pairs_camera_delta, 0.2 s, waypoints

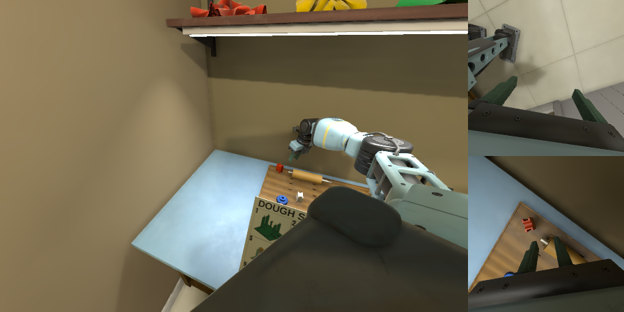R 320 13 834, -9 69 72, 90 -26 35, 31. L -255 997 374, 1 81 59, -83 33 -44, 110. Base. Camera 1442, 0 -81 -59

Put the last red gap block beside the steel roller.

R: position x=+1 y=+0 z=-1 rotation rx=+0.2 ry=-0.1 rz=+0.1 | L: position x=+0 y=+0 z=+0 rotation rx=+0.0 ry=+0.0 rz=+0.0 | base forward=+10 left=+4 turn_left=+2.5
